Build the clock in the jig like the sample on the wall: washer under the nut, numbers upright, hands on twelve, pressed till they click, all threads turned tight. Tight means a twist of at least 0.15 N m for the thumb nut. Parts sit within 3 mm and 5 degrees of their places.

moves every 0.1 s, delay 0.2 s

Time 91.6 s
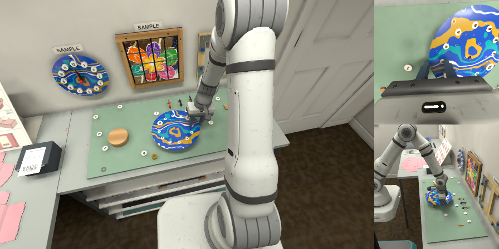C554 R510677374483599496404483477036e527539330 E493553

R500507500
R500506500
R500504500
hold
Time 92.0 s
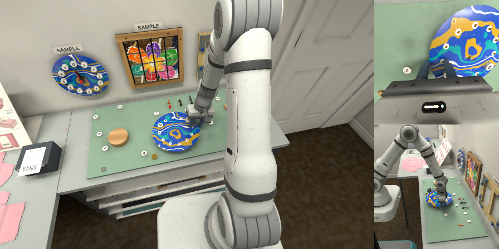C554 R510680374483599496404483478036e527541332 E493553

hold
hold
R499500500500500500510
hold
hold
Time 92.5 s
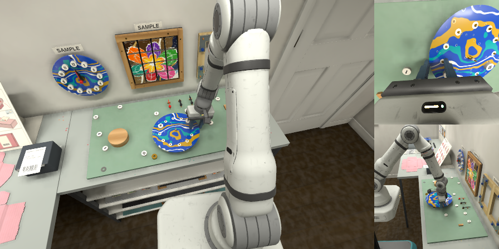C554 R511681374483599496404483477036e527541333 E493553

hold
hold
hold
hold
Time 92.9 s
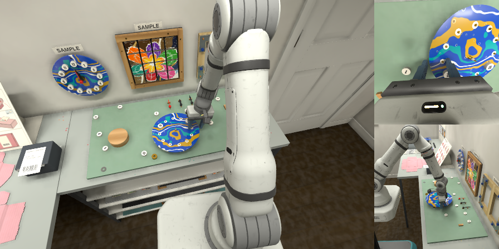C554 R510681374483599496404483478046e527541333 E493553

hold
R500489499
R497479498
R484472491501500499500
R469473484501500498488
R456483478
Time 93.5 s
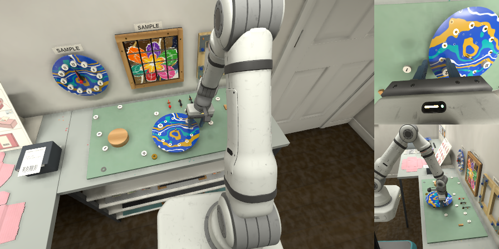C554 R509676374483599496404483478046e526537327 E493553

R449494474500500498500
R445500473500500497500
R444500472500500497500
R444499471501500498500
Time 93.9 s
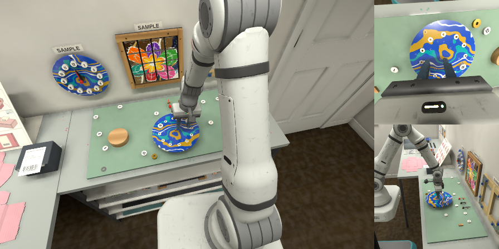C554 R491670364487599497404486477034e515533318 E493553

R445499472501500498500
R445500472500500498500
R445500473500500498500
R445500473500500498500
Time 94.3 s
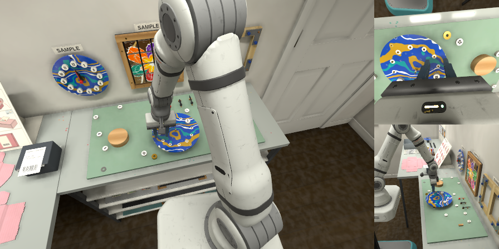C554 R468669352491600498403491477034e502533312 E493553

R444499472500500498500
R444500472501500498500
R445500472501500498500
R445499473500500498500
